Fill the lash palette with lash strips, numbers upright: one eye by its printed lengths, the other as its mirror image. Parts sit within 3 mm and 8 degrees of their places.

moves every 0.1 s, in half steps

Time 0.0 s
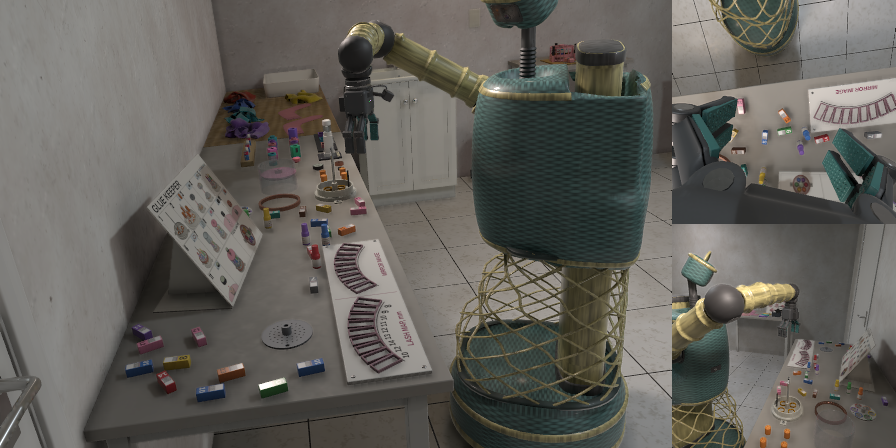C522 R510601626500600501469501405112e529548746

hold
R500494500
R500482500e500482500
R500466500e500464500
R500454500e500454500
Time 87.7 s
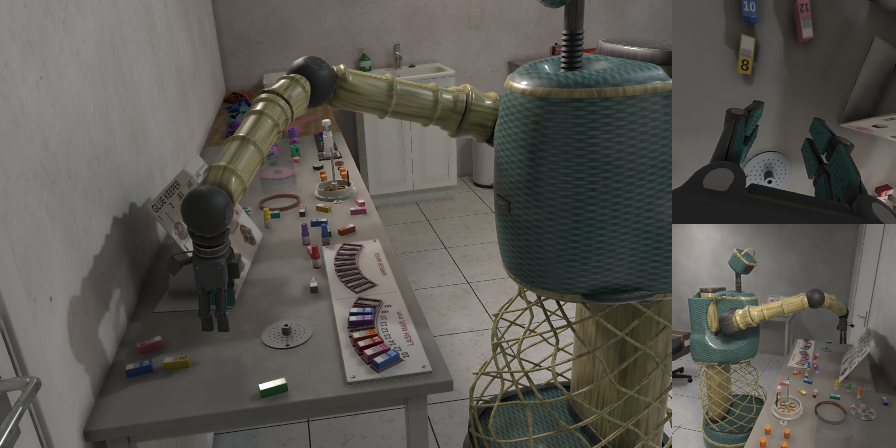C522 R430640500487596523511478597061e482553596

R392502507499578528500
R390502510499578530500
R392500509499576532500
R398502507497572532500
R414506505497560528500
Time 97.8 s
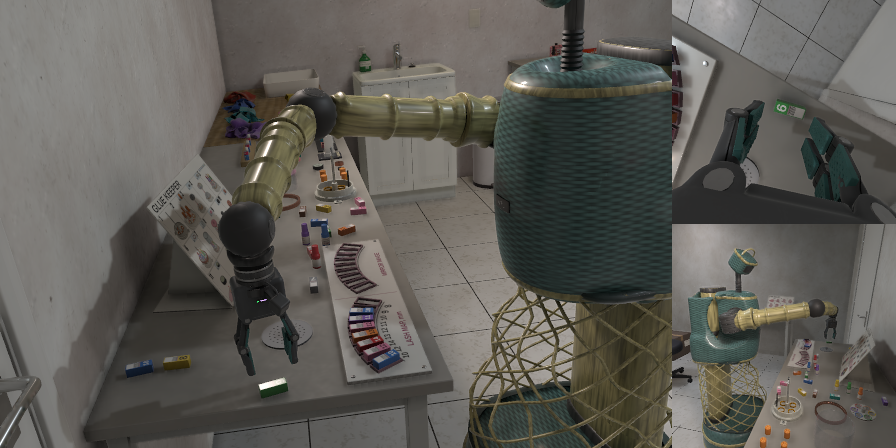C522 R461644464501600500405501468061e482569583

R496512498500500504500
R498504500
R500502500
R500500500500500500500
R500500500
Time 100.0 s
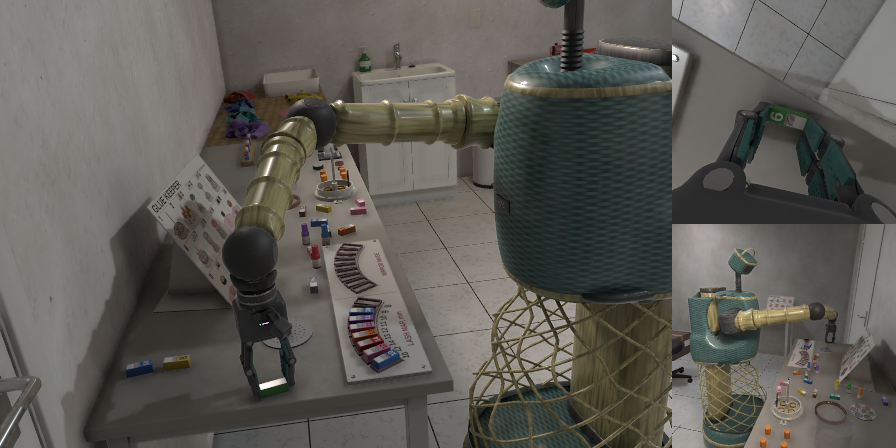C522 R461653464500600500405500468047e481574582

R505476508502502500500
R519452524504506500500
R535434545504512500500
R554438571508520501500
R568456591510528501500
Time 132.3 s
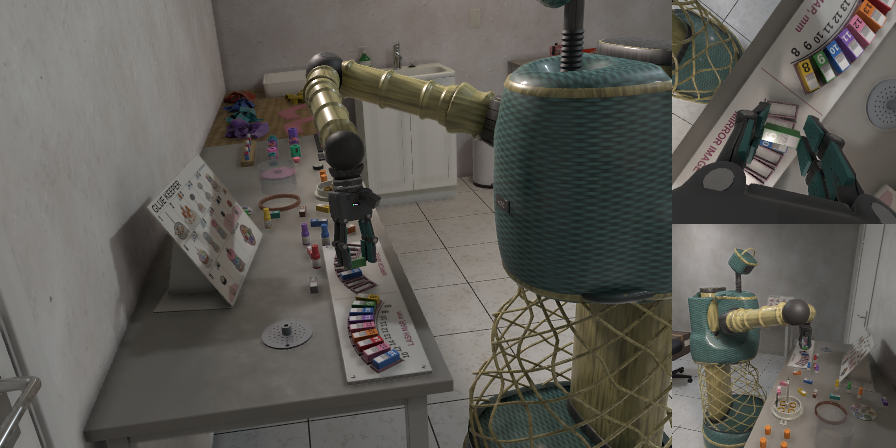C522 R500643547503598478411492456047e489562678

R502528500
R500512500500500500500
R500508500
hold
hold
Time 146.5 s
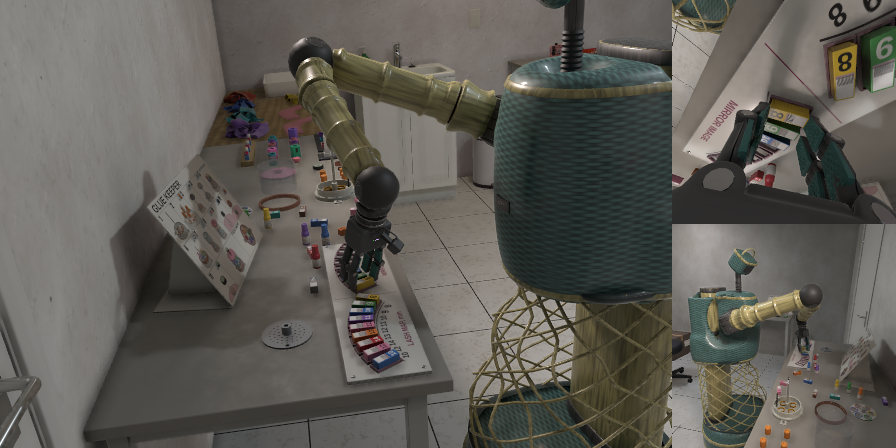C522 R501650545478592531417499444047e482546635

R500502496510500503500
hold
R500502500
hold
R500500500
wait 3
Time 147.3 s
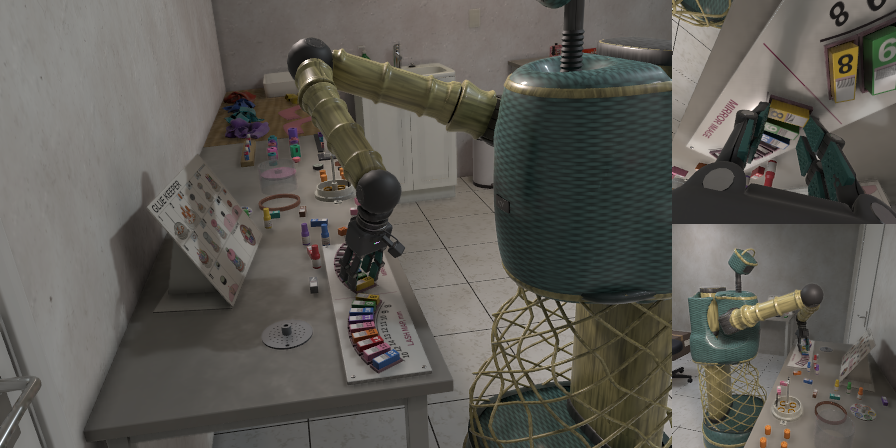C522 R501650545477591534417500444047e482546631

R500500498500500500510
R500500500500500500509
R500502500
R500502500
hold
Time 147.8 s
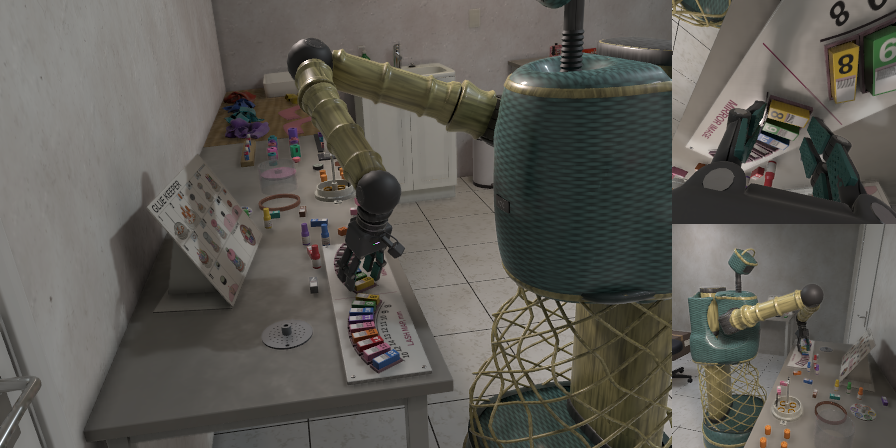C522 R501650545477591534417500444057e482547631

hold
hold
R500496500
R500490500500500500505
R500468500
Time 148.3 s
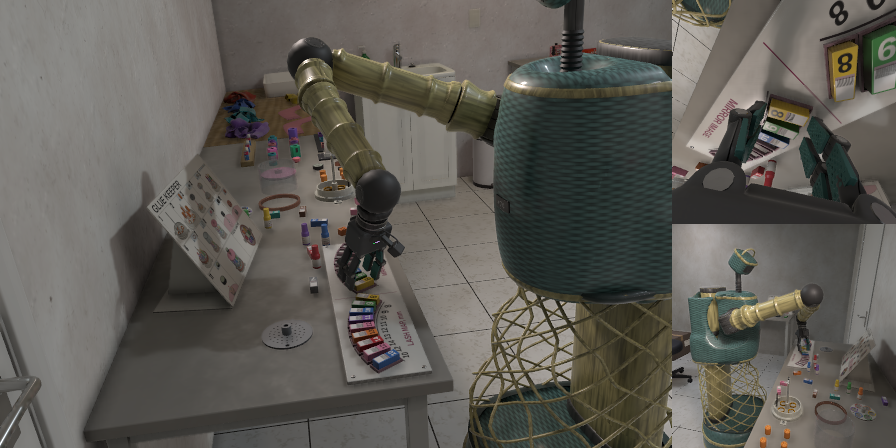C522 R501649545477591534417500444058e482546632

R500442500
R500414500
R500392500e527448529
R500380498e531446531
R500378500e533444529
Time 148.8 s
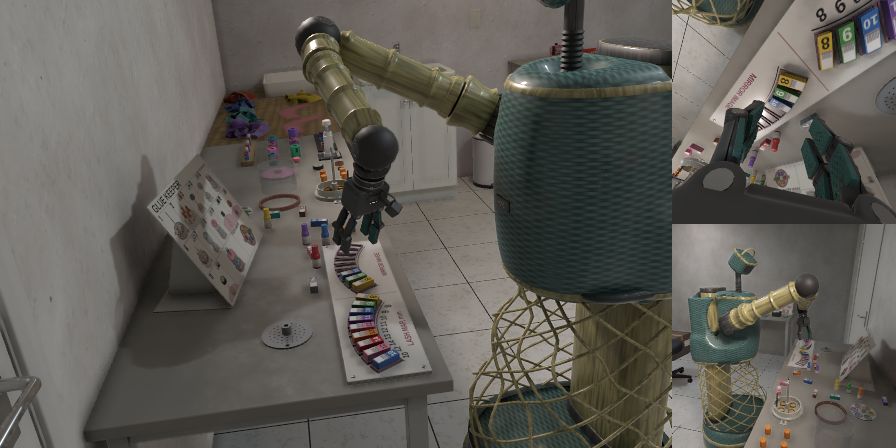C522 R501624545477591533417499444061e489533638

R500376500e535444526
R498376500e537446524
R487380509500498500500e536456534
R472384523500494498500e533468549
R452404543499490494500e543464564
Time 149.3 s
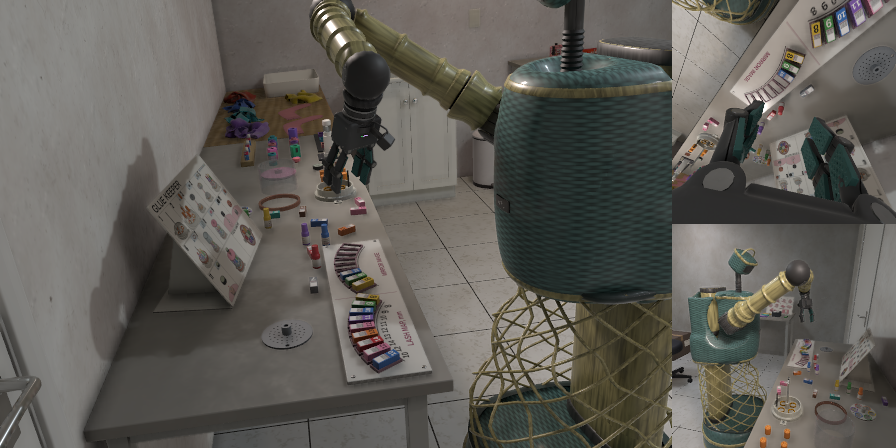C522 R498591548477592532419500442061e498520649

R432430562499486490500e545470580
R417456573499482490500e543480586
R410484580499480490500e525510586
R406496582497480490500
R406502582497480490500
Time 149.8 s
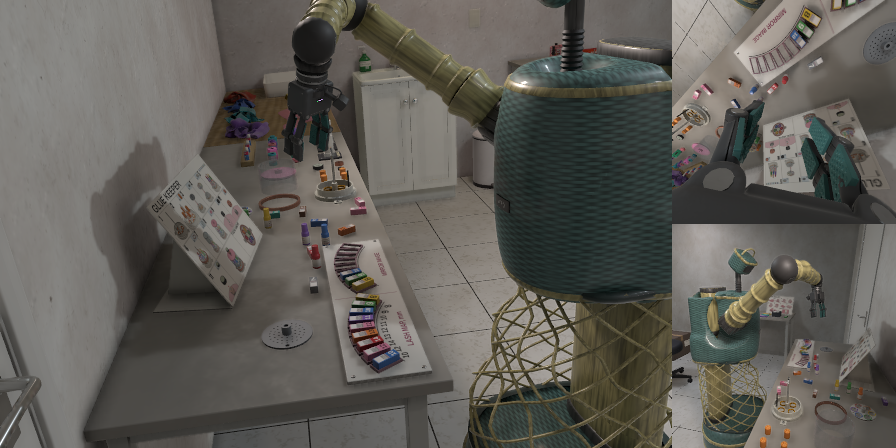C522 R476580567482595526430506429061e507520672

R408504584497478490500
R408502584497478490500
R408502582497478492500
R408502582497478492500
R406502582497478492500
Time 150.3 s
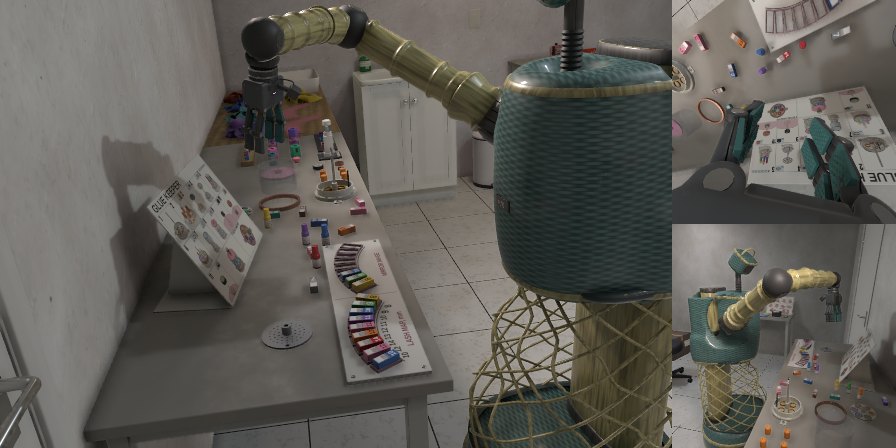C522 R451580590487597519446509416061e508533690

R406502582497480492500e500544538
R408502582497480494500
R408502582495478494500
R406502582495478494500
R408502580495478494500
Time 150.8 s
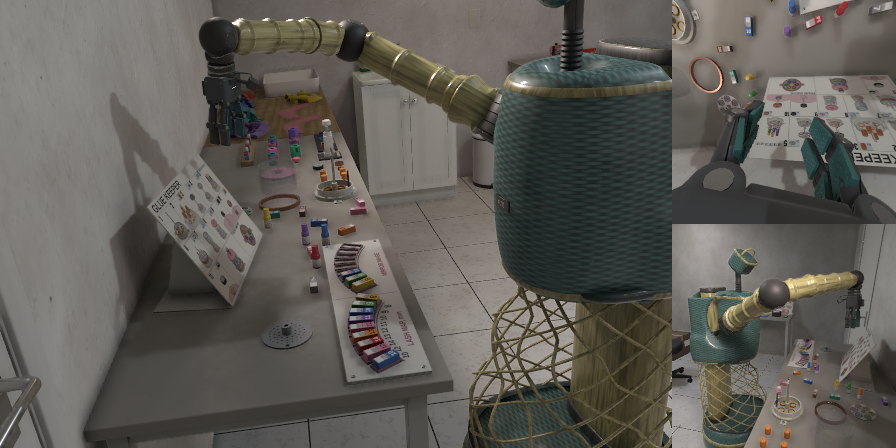C522 R425580613492599512465509407061e508543697

R406502582495478494500
R406500582495478494500
R408502582495478494500
R406502582496478496500
R408510580496478496500
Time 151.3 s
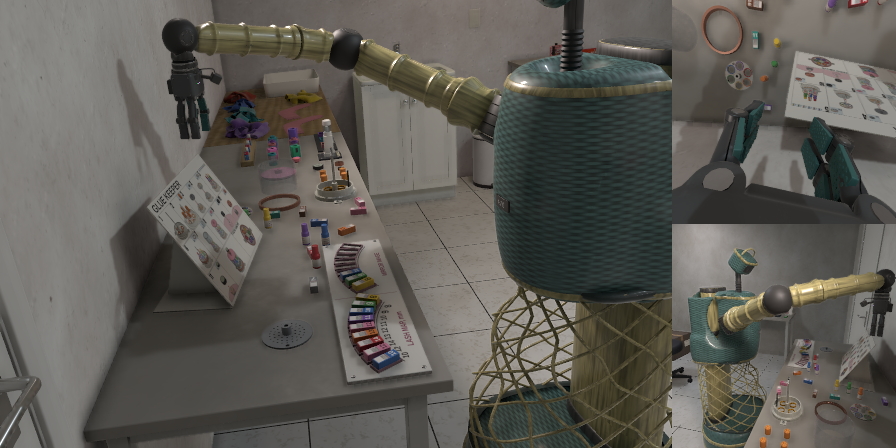C522 R400581636497600505486504401061e503548695

R410520578496480496500
R419548571496482498500
R434576557498484498500
R454602539500490500500
R476618517500494500500
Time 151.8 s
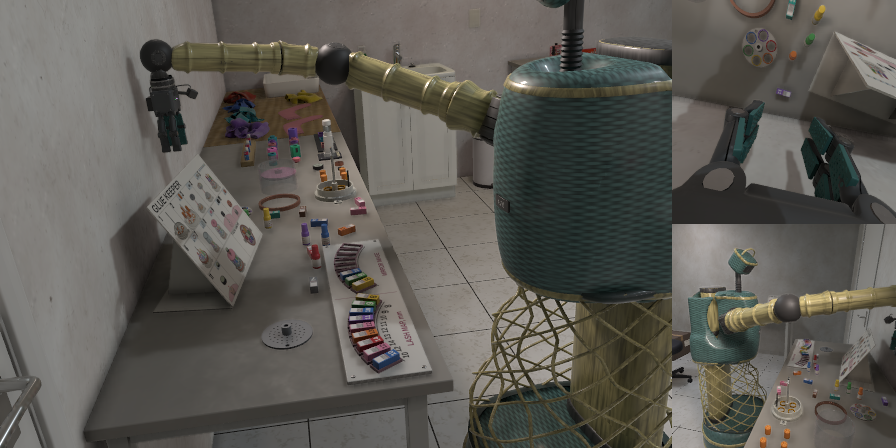C522 R380596654501600500502500400061e495557688

R492624503
R500624498e499558524
R502624498e499566524
R502622498e498562518
R502608500
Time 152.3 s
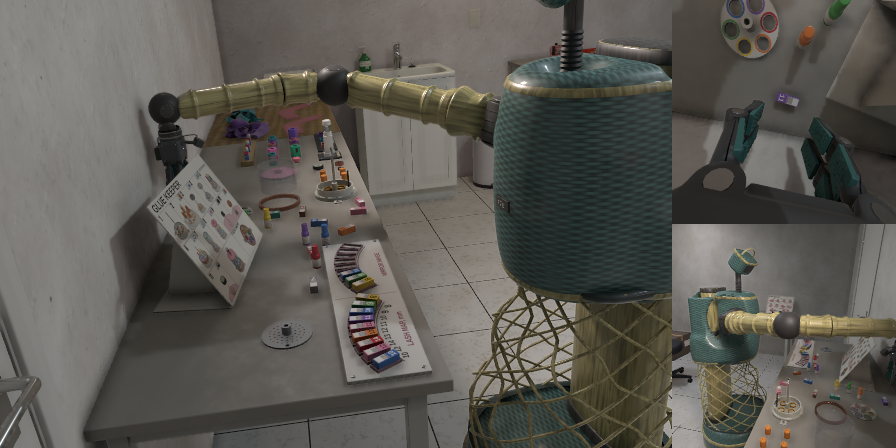C522 R379631655501600500503500400061e494574693

R502588498
R502558496
R502530498
R502510500
R502502500
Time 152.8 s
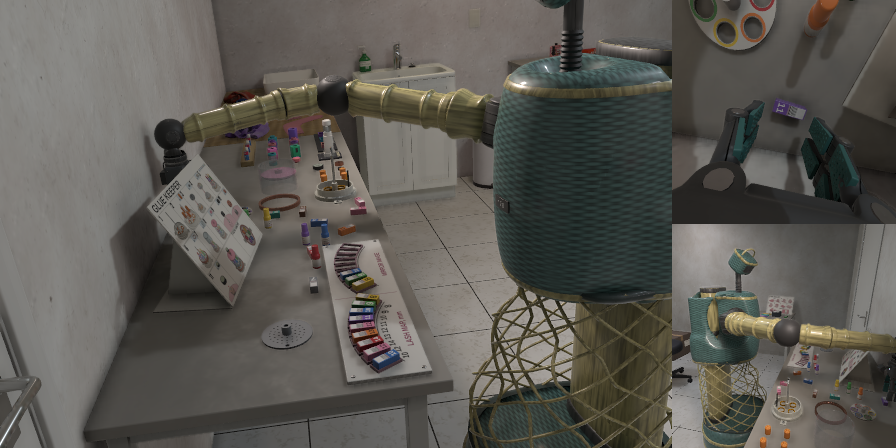C522 R379646655500600500503500400061e494579694

R500500498
hold
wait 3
R502498498
hold
R502496498
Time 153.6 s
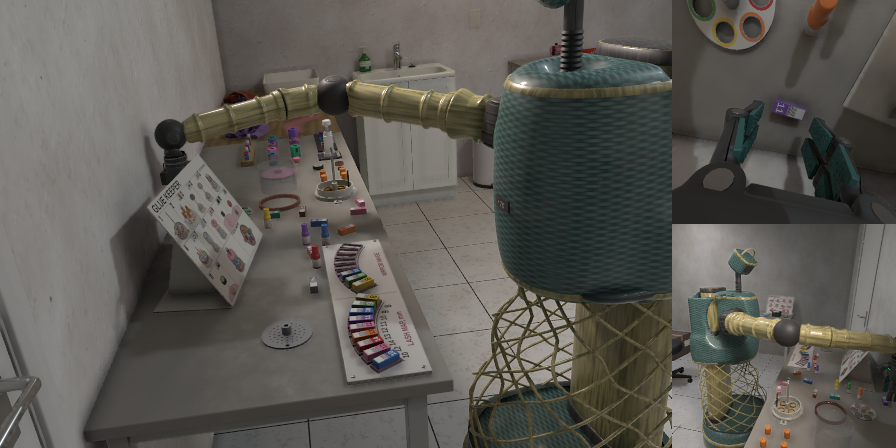C522 R379646655500600500503500400061e493579694

hold
hold
R502500500
R502506498
R502514498
R502524496500502500500
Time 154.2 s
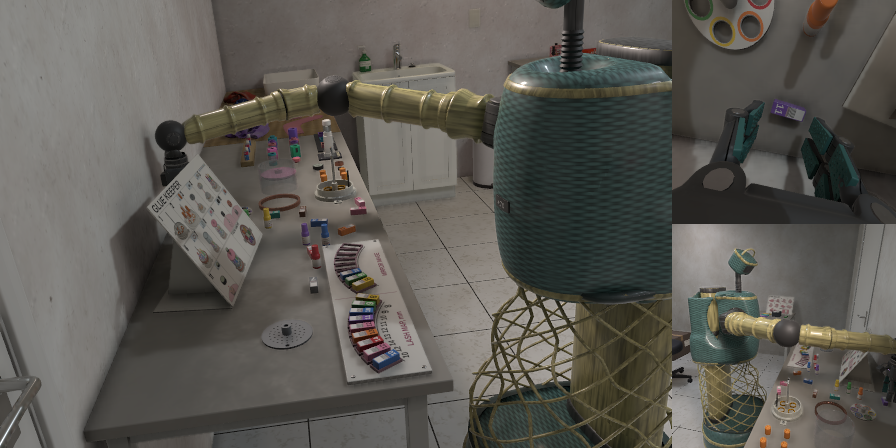C522 R379647654500600500503500400061e493580694

R504532496
R502524498
R502512498
R502502498
hold
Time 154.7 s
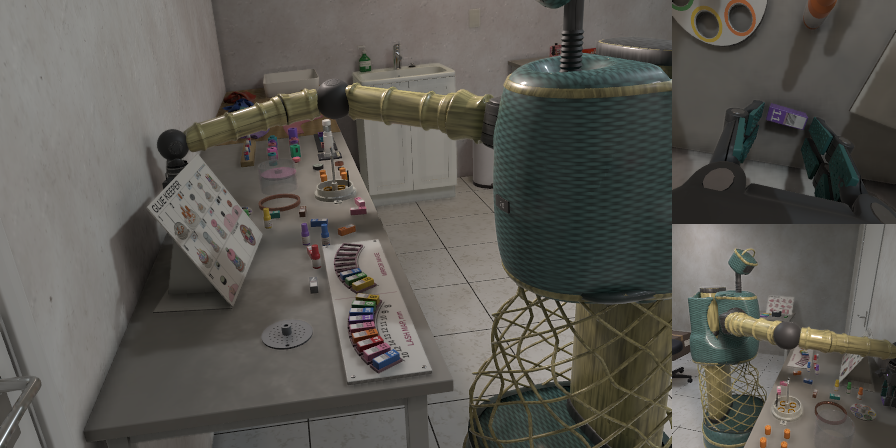C522 R380653654500600500502500400061e493582694

R500498500500500502482
hold
hold
hold
hold
hold
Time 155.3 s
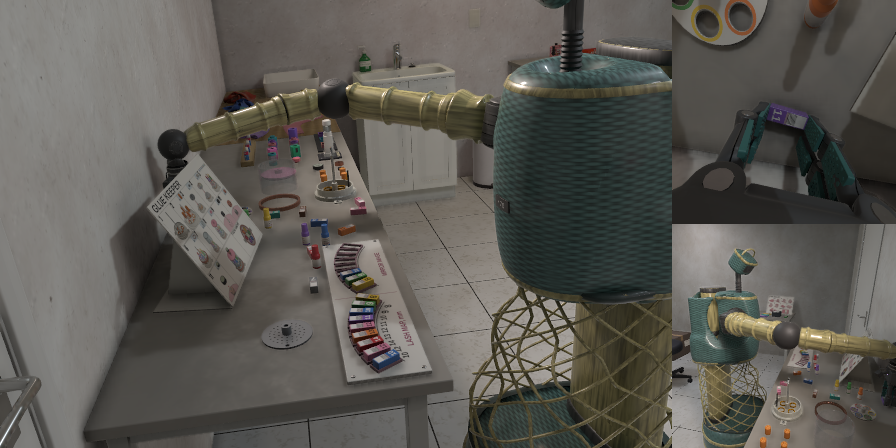C522 R379653654500600500502500400047e494582694

R502492498
R502482498
R500458500
R500430500
R502402498
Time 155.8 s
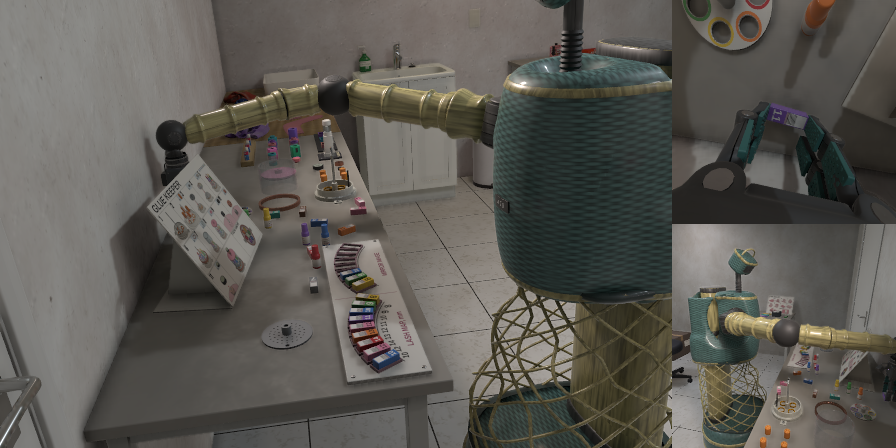C522 R379644654499600500502500400047e494578694

R502386498
R500378498
R500378498
R500378496
R502376496502502498500
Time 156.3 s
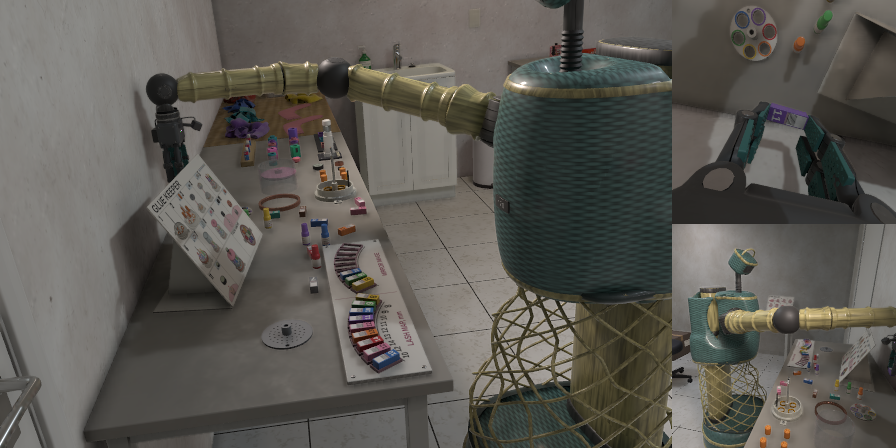C522 R379611654499600499502499400047e495565691

R513380489502506500500
R528386477502510500500
R552406460502516502500
R572430442504524502500e529470529
R587460432504530502500
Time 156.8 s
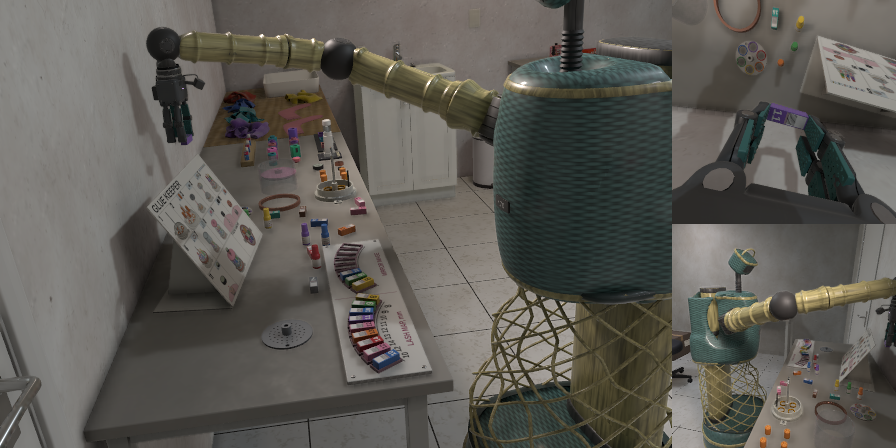C522 R390584646498600502489502401047e500553692

R593482426502532502500
R598496423502534502500
R600500421502534502500
R598500421500534502500
R598500421500534502500
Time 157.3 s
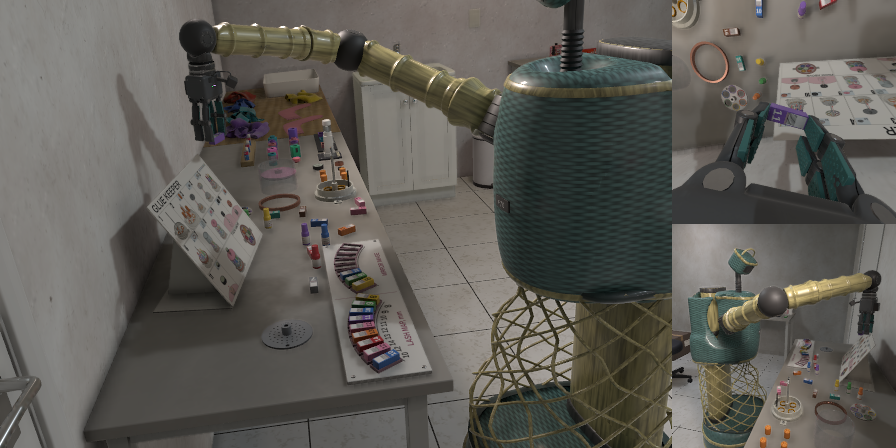C522 R416581625495600507459504409047e508549701

R600502421502534502500
R598500421502532504500
R598500421500534504500
R598500423500534504500e503482492
R598502423500534504500
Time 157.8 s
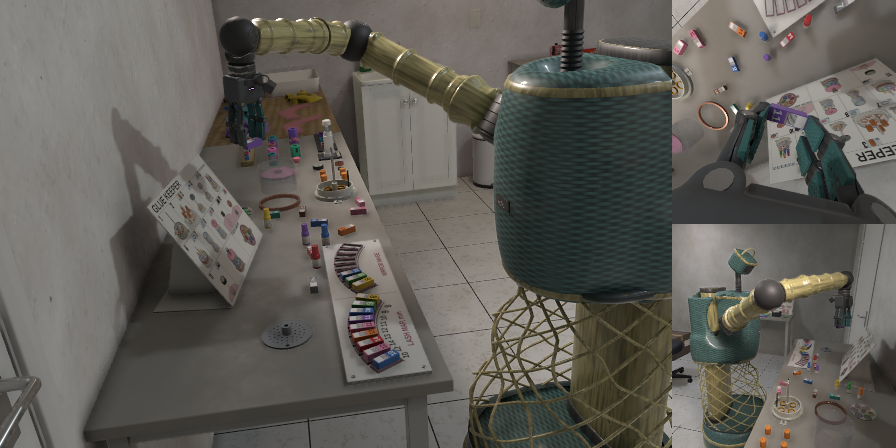C522 R443581605492599511432503427047e511543701

R596502421500532504500
R598500419500532504500
R598500421500534504500
R598500423501534506500
R598504423501534506500
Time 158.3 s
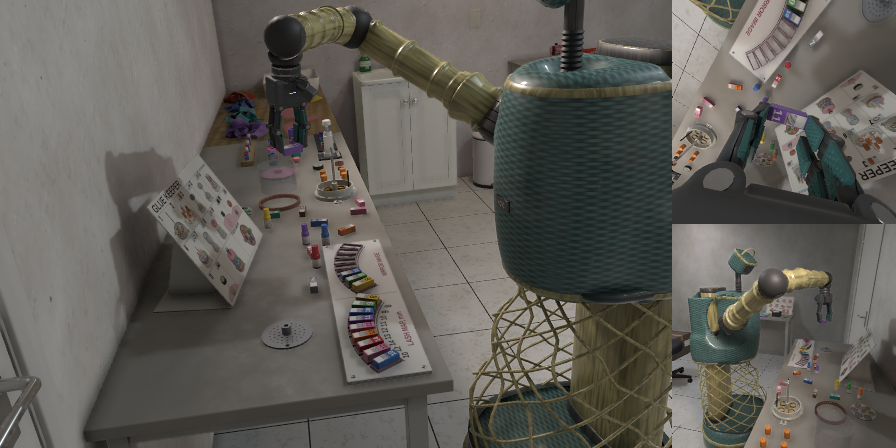C522 R470581584489598515413498452047e511532692

R596516421499532506500e490460445
R591532426499530506500
R576564440498526504500
R557590454498520502500
R535612472500512500500
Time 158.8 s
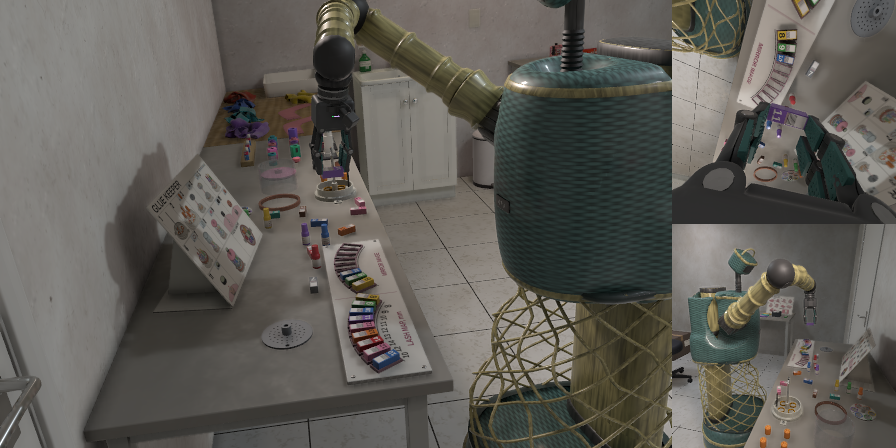C522 R492594567487597519403492476047e507523677

R517622486e461538476
R506624495e458552484
R502624500498500500500e460552486
R502620500e462550482
R504616498
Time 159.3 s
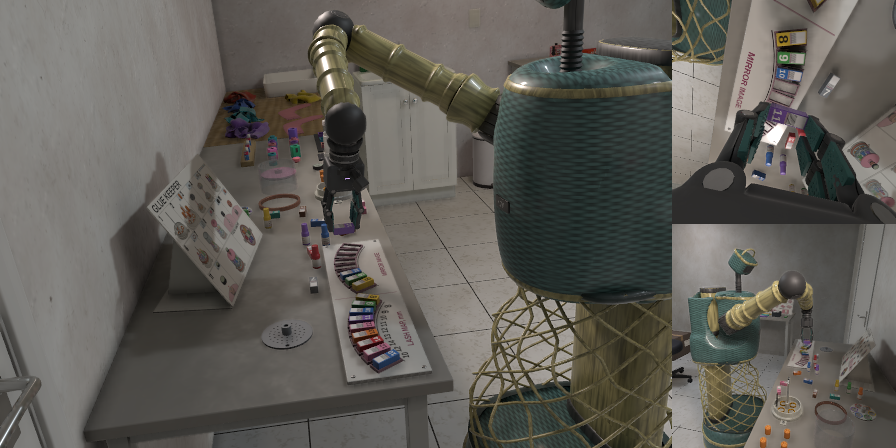C522 R493628566488597519403492478047e496535670

R502600498498500500500
R502578500
R502546502
R502520500
R502506500
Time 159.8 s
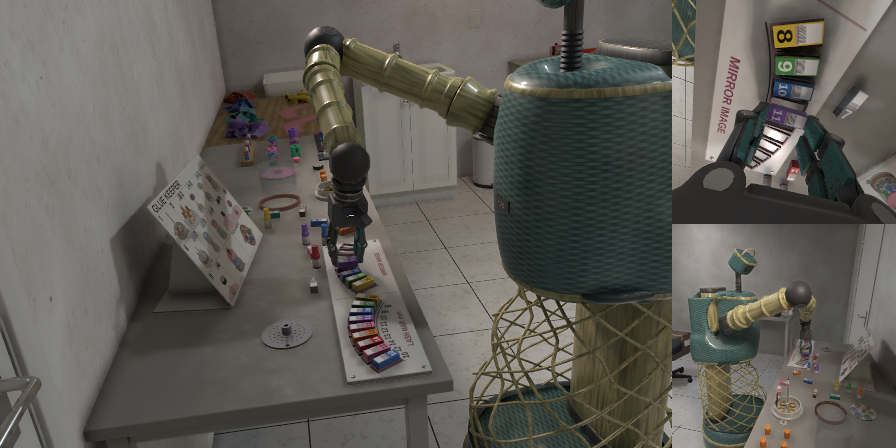C522 R494646566488598518403492478047e491543666

hold
R500500500
R500500498
hold
hold
hold
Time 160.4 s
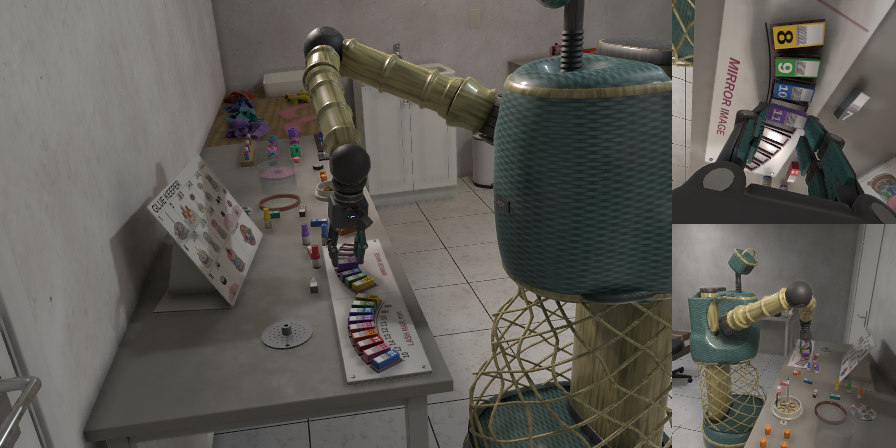C522 R494647565488597518403492478047e490543666

R500502500
R498506498498502498500
R498508496496502498500
R500508498
R502508498
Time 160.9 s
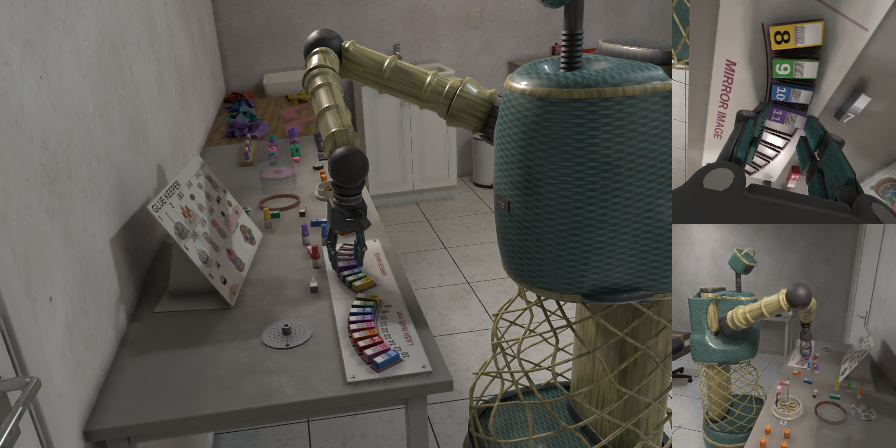C522 R493649565489598517403492479047e490545667

hold
R502502498
R504500496
R506500495
R506500495
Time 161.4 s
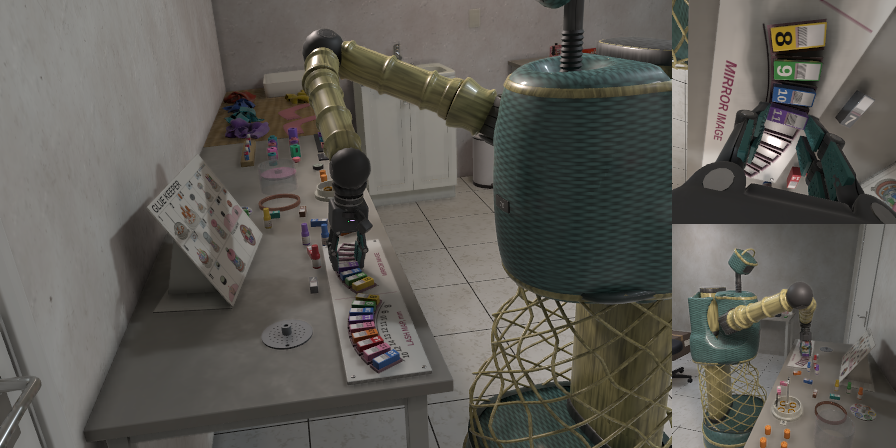C522 R494649565488598518403492478047e490545666

R504502496496500498500
R502506498489500495500
R500508500485500492500
R498510502483500488500e506540554
R498508502483500488500
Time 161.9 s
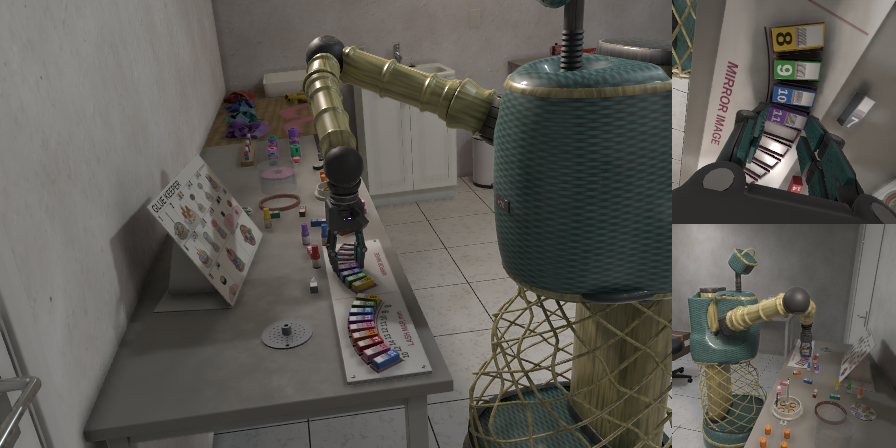C522 R493651566495600507402497479047e491550673

R498508502483500490500
R498506500485500492500
R498504500491500495500
hold
hold
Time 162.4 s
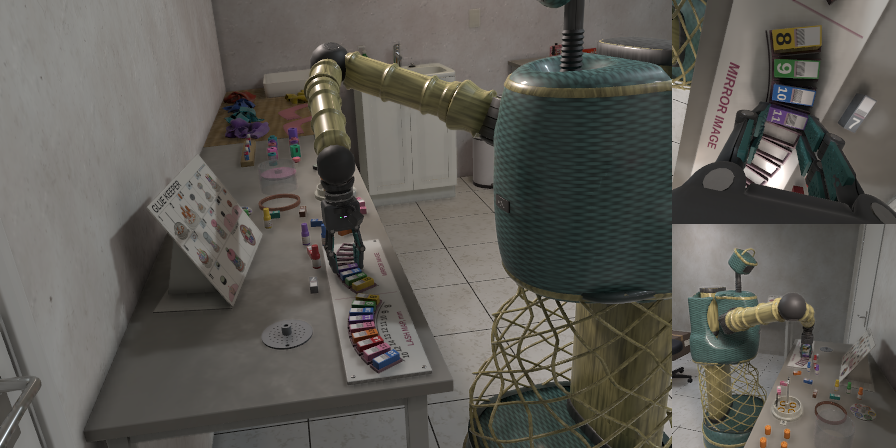C522 R493651566500600498402500479047e493555682

R500500498
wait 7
R500500500500500500510
R500500500500500500509
R500502498
hold
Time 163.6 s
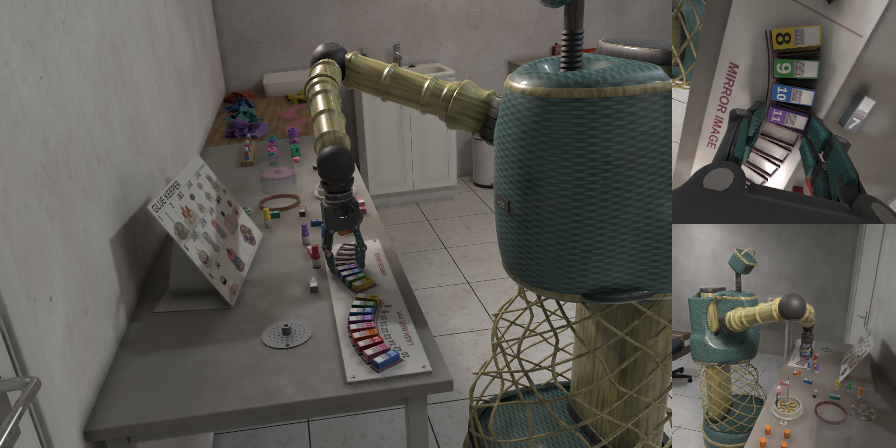C522 R493652566500600498402500479056e493555682

hold
hold
R502498500
R502492502
R500484504500498500505
R502464520500490500500
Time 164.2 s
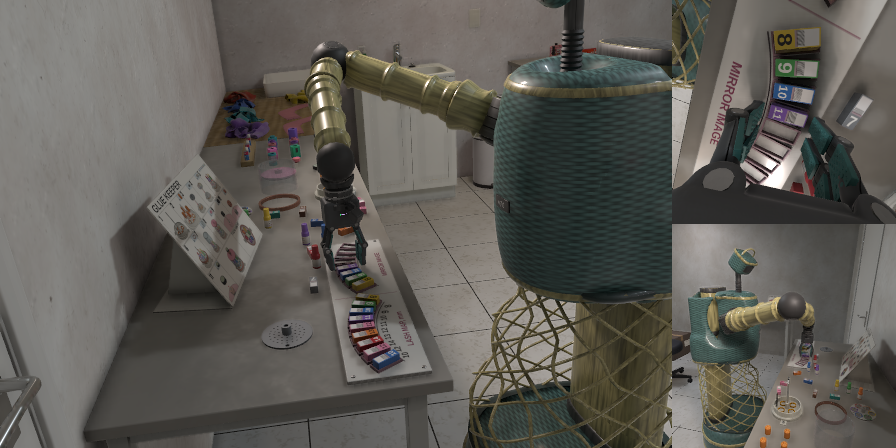C522 R493649567500600498403500477061e493554683

R503440544500480500500
R506438576500468500500
R509452602500456500500
R509472618500448502500e584538624
R509488626502446502500e592554627
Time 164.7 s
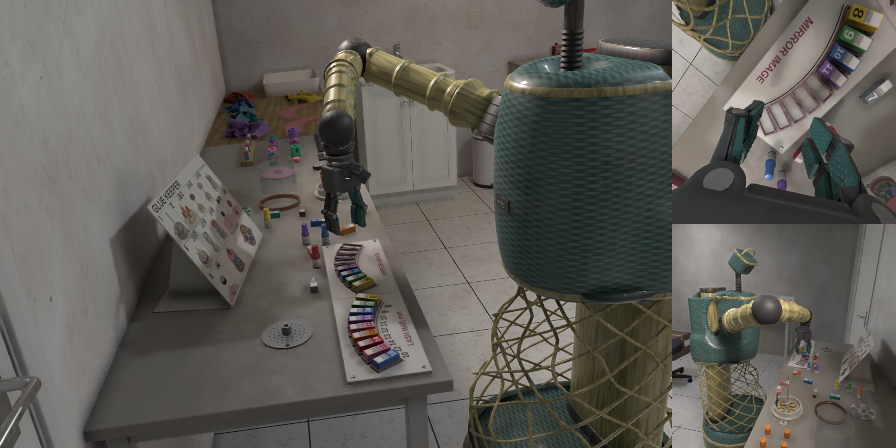C522 R495636592500600498418499443061e510556708

R510500628502444502500e599564616
R509502626502444502500
R509500626502444500500
R512500627504444500500
R510500628502444502500
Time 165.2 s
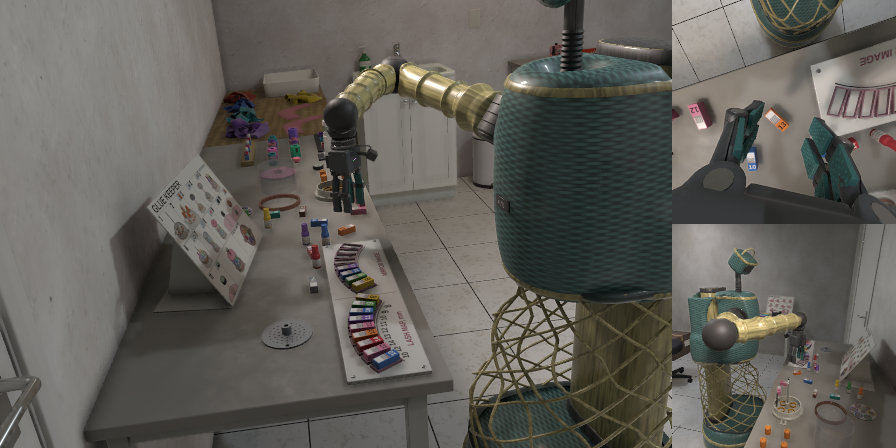C522 R497636627500600498458498409061e541575737

R510502628502444502500
R510502630504444502500
R507502626504444502500
R507502624504444502500
R509504624504446500500
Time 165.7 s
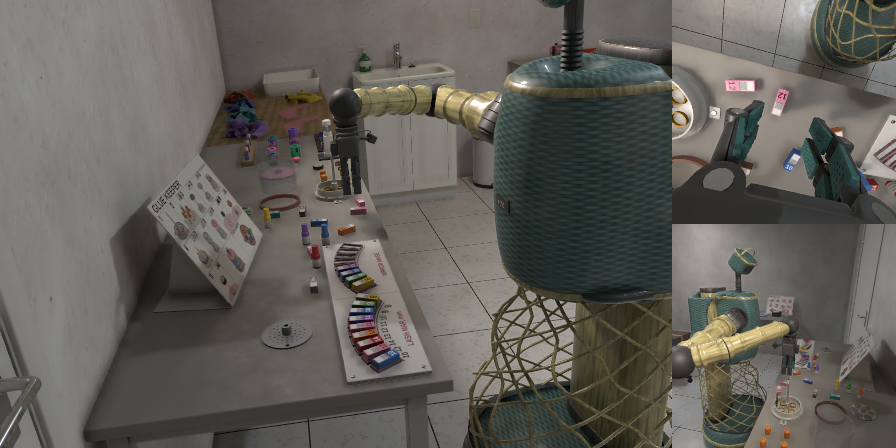C522 R499637662500600499510499400061e575601751

R509518606504454500500
R506538580504466502500e575546506
R503540548504478502500
R502530522502490500500
R499516506502496500500
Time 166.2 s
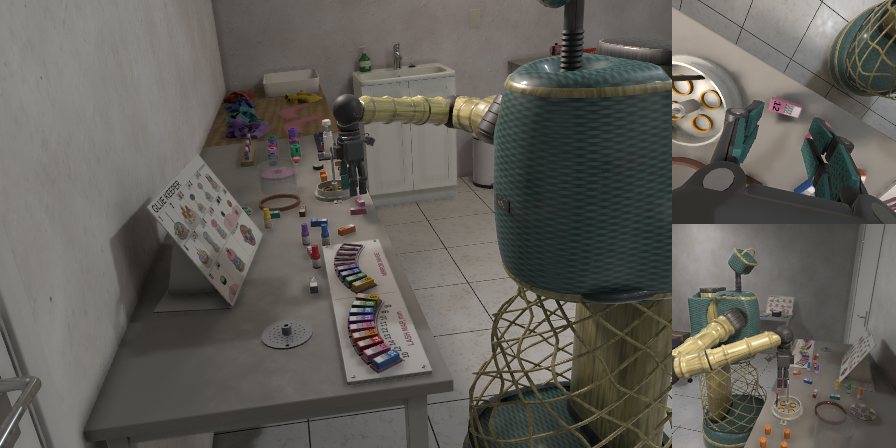C522 R501645677500600499532499405061e592613753

R500508502
hold
R500500500
R500500500
hold
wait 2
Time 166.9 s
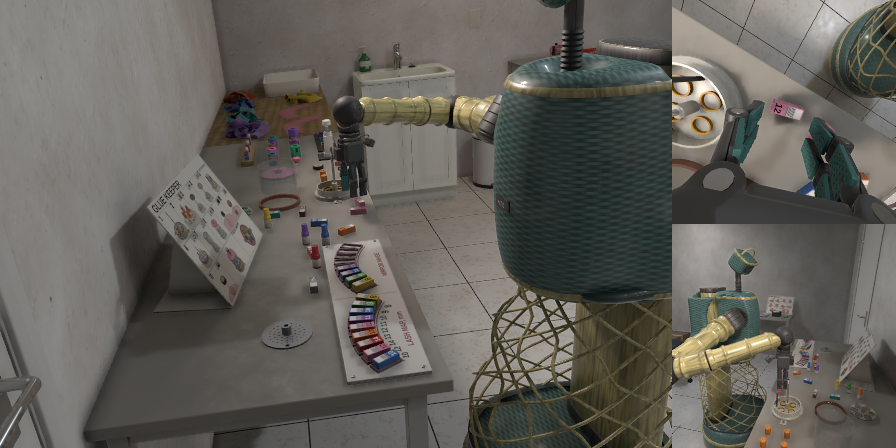C522 R501645678500600500533500406061e592613753

hold
R500500498
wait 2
R500508498
R500516498500502500500
R500528500
R500536500500502500500
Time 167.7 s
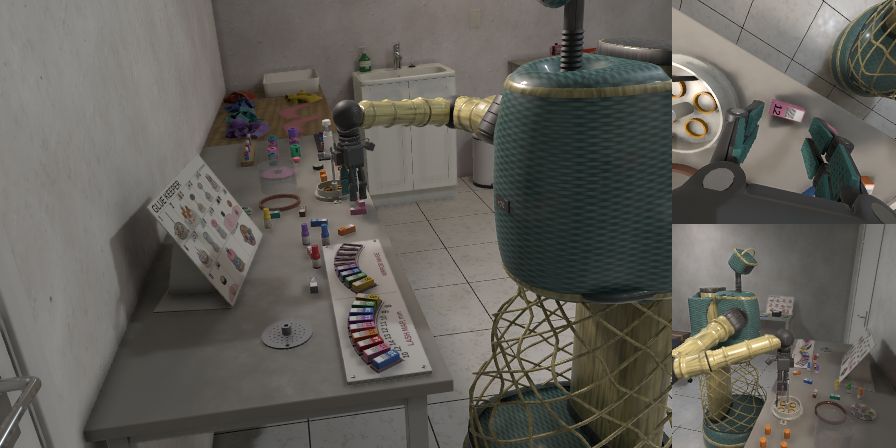C522 R500649678500600500532500405061e593613753

R500528498
R500514498
hold
R502500500
R502500500500500500482
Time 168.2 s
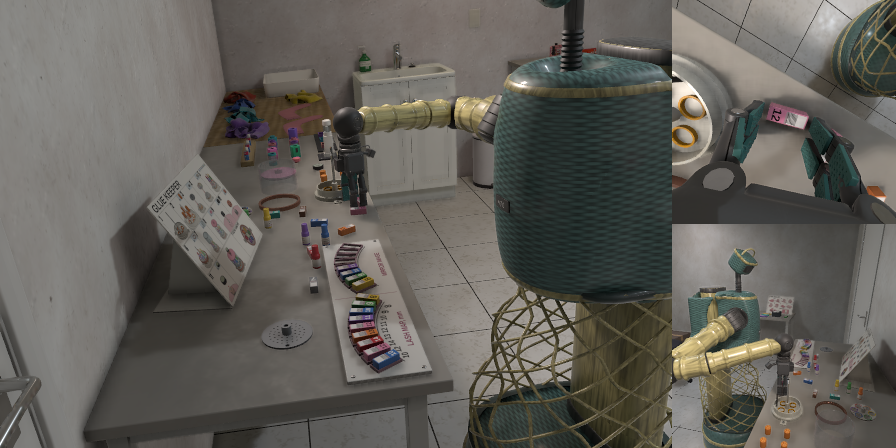C522 R500653678500600500531500405061e594614753

hold
R500498498
hold
hold
hold
R500492498
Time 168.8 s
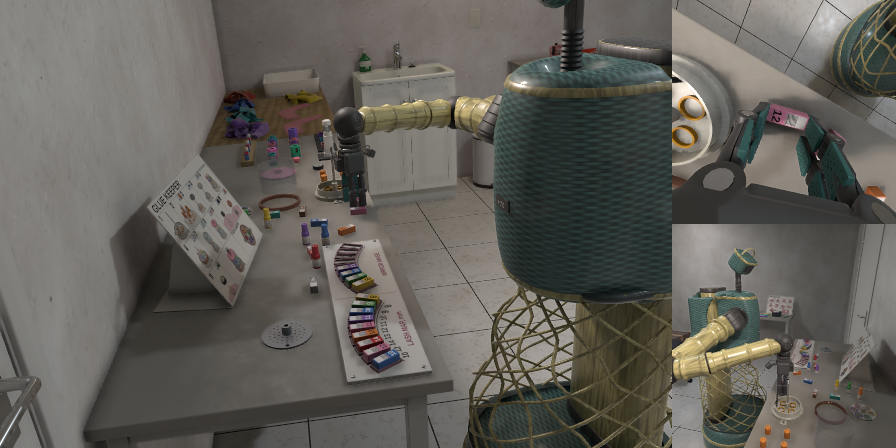C522 R500653678500600500531500405047e594614753

R499480492500504500500
R499456474502512500500
R497438452504522502500
R494438422504536502500
R493452400504548502500
